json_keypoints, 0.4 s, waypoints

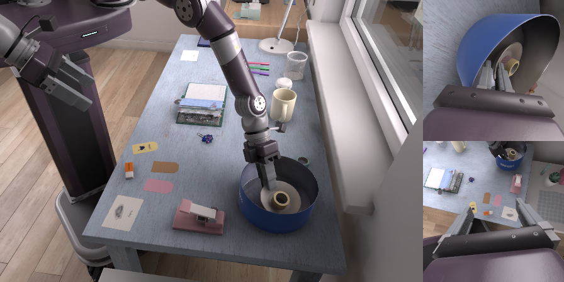R 374 -32 316, 33 60 -73, 91 -40 8, 94. L 654 300 41, 53 -7 -85, 84 -12 53, 14. Camera 1008 -173 706, -59 45 -67, 60 80 1
{"right": {"points": [334.4, -103.4, 403.5, 321.7, -8.9, 311.0, 425.7, -54.8, 320.1]}, "left": {"points": [590.7, 309.0, 142.1, 668.3, 298.4, 49.6, 639.9, 302.5, 31.5]}}

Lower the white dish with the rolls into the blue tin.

{"right": {"points": [334.3, -103.5, 403.3, 321.7, -8.9, 310.9, 425.7, -54.8, 320.0]}, "left": {"points": [599.3, 307.3, 141.9, 665.0, 298.3, 40.5, 635.8, 302.5, 26.5]}}
